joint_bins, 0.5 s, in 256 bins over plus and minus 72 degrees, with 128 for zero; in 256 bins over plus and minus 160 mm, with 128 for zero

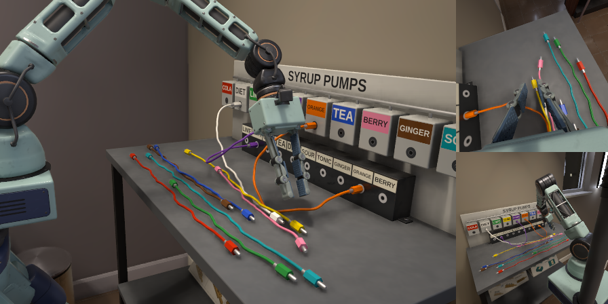R joints -11 40 -38 96 -9 42 81, 525 -287 946, -2 -51 -86, -100 5 0, 27. Torso joints 335. Base. Camera 47 -869 1221, 47 84 -27, 88 -48 2

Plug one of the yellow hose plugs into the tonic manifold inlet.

128 129 128 128 128 128 128 49 128 128 128 128
